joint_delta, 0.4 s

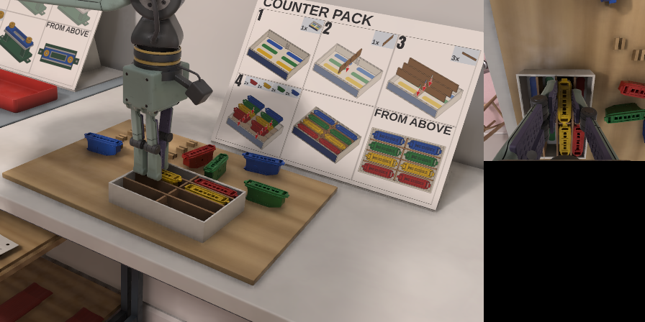R joints -48 109 83 114 -110 -89 -151, 648 -89 880, 0 0 -100, 100 -10 0, 19. Torso joints 583. Camera 44 -477 1236, 83 34 -43, 42 -90 10

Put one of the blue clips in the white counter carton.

R499501500502503501499512
